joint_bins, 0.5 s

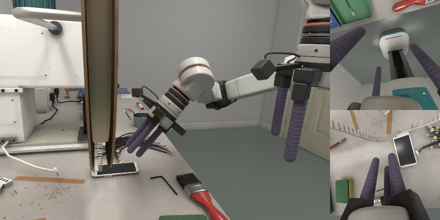R joints 50 51 130 120 8 101 173, 666 -211 98, 65 1 -76, 38 -87 32, 27. L joints 133 37 67 124 94 92 -131, 428 72 213, 0 0 -100, 0 -100 0, 116. Torso joints 625. Camera 754 365 355, -27 -93 -25, -96 27 5

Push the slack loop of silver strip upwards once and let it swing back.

136 139 132 146 135 143 126 249 128 128 128 128 128 128 128 255 128
